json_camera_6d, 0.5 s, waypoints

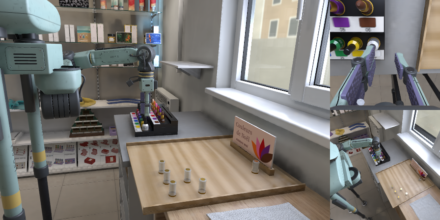R -84 4 1075, -2 97 26, 21 26 -94, 35. Base. Camera 402, 2 -97 -25
{"arm": {"position": [-0.084, 0.004, 1.075], "rotation": [0.978, -0.035, 0.208, 0.210, 0.255, -0.944], "gripper": 0.035}, "base": [0.000, 0.000, 0.000]}

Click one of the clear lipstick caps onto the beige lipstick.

{"arm": {"position": [-0.040, 0.059, 0.889], "rotation": [0.978, -0.031, 0.208, 0.209, 0.253, -0.945], "gripper": 0.035}, "base": [0.000, 0.000, 0.000]}
